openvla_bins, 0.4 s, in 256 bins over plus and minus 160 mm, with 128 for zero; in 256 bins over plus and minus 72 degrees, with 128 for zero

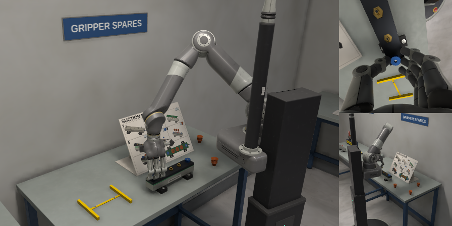R -76 277 1598, -3 93 37, 38 36 -85, 25, tips 0 -25 176, 30 21 178, 0 23 178, -30 21 178. Base. Camera 1799, 3 -93 -37

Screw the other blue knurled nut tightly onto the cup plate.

128 128 128 125 203 158 17 128 128 128 128 128 128 128 128 128 128 128 128 128 128 128
